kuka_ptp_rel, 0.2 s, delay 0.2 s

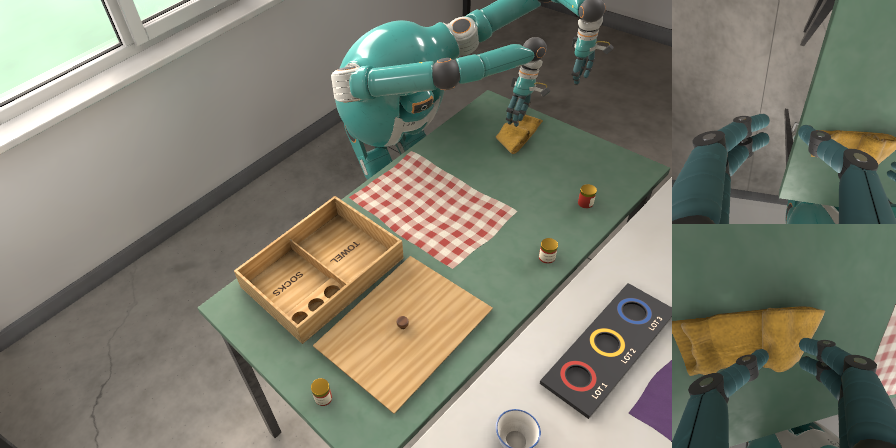R joints 138 -8 -82 46 -79 103 -29, 409 211 78, 11 -29 -95, 33 -89 30, 33, tips 0 -26 145, 12 25 147, -12 25 147. L joints 106 107 -65 102 -72 99 -44, 436 447 153, 1 0 -100, 38 -93 1, 32, tips 0 25 146, 12 -24 147, -12 -24 147. Torso joints 387. Base. Camera 1593 -989 1368, -64 26 -72, 50 86 -13

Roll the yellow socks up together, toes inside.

R: PTP_REL {A1 -2.12, A2 10.17, A3 0.78, A4 14.58, A5 1.78, A6 -1.69, A7 12.53}
R: GRIP(33.5)
L: PTP_REL {A1 5.25, A2 -4.48, A3 -3.24, A4 5.99, A5 -0.62, A6 0.52, A7 6.86}
L: GRIP(36.0)
L: SET_thumb({thumb_x 0.0, thumb_y 1.1, thumb_z 0.0})
L: SET_index({index_x 0.0, index_y -1.1, index_z 0.0})
L: SET_middle({middle_x 0.0, middle_y -1.1, middle_z 0.0})
